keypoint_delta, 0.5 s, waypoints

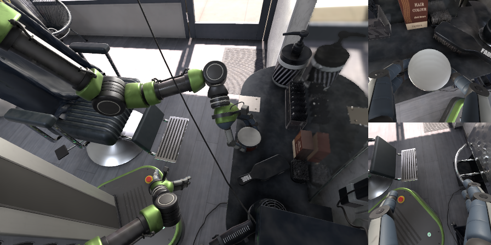R -161 788 263, 18 77 61, 95 2 -32, 126, tips 0 -75 146, 12 74 147, -12 74 147. L 133 569 305, 59 71 -39, -55 0 -83, 62, tips 0 39 145, 12 -40 147, -12 -40 147. Camera 1334, -11 82 56, 99 14 0

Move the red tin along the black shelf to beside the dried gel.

R501500500498499500498501501 L508469523508501512491501488t500487498i500513498m500512498
